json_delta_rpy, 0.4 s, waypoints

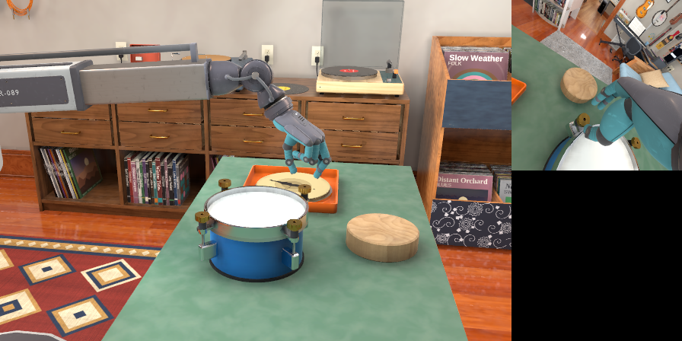R 837 -288 178, -1 0 -100, 81 -58 -1, 40, tips 15 20 122, 24 75 123, 6 75 123, -8 32 78, -18 32 70. Base. Camera 449 -1343 592, 24 91 -35, 97 -25 0

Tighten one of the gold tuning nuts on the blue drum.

{"arm": {"position": {"x": 0.3, "y": -1.0, "z": -39.0}, "thumb": {"thumb_x": 0.2, "thumb_y": -0.1, "thumb_z": 0.1}, "index": {"index_x": 0.0, "index_y": -0.8, "index_z": 0.3}, "middle": {"middle_x": -0.3, "middle_y": -0.3, "middle_z": 0.3}, "ring": {"ring_x": -0.1, "ring_y": 0.0, "ring_z": -0.4}, "little": {"little_x": 0.9, "little_y": 0.5, "little_z": 0.2}}}
